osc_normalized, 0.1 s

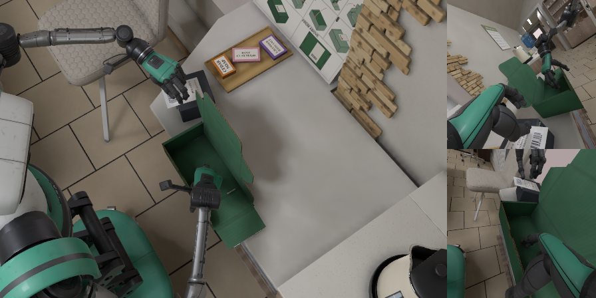R 433 -66 747, -25 7 -97, 67 73 -12, 96, tips 15 -9 123, 24 105 124, 7 102 126, -10 41 66, -21 39 60. L 524 180 842, 17 -48 -86, -27 82 -51, 33, tips 16 -23 124, 24 -70 125, 6 -73 125, -10 -40 65, -22 -39 58. Base. Camera 298 -542 2041, 19 38 -90, 85 -53 -5

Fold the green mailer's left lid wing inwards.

[0.000, 0.000, 0.000, 0.000, 0.000, 0.000, -1.00, 0.000, 0.000, 0.000, 0.000, 0.000, 0.000, 0.000, 0.000, 0.000, 0.000, 0.000, 0.000, 0.000, 0.000, 0.000, 0.113, -0.017, -0.006, -0.053, -0.003, -0.056, 0.33, 0.000, 0.000, 0.000, 0.000, 0.000, 0.000, 0.000, 0.000, 0.000, 0.000, 0.000, 0.000, 0.000, 0.000, 0.000, 0.000, 0.000, 0.000]
